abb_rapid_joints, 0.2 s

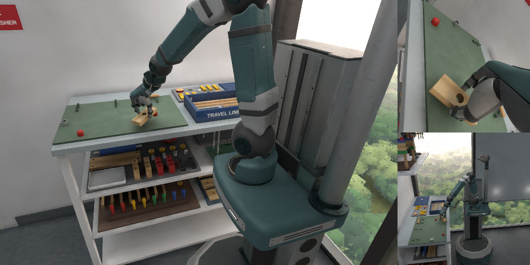R joints 59 4 126 11 -17, 308 -404 63, -13 -13 -98, 70 -71 0, 22, tips 16 21 125, 15 72 125, 6 44 63. Torso joints 472. Base. Camera 371 484 460, -27 -83 -49, -95 31 1
MoveAbsJ [59.0,4.3,126.0,11.4,-17.4], vmax, fine, tool0;
g_MoveTo 21.7;
Set_thumb [15.7,21.2,124.6];
Set_index [15.3,71.5,125.2];
Set_middle [6.3,44.3,63.4];
Set_torso [471.5];
Set_base [0.0,0.0,0.0];

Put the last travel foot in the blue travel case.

MoveAbsJ [62.3,0.6,125.5,16.9,-16.3], vmax, fine, tool0;
g_MoveTo 6.2;
Set_thumb [16.1,30.9,122.5];
Set_index [16.3,62.7,123.5];
Set_middle [6.3,44.4,63.3];
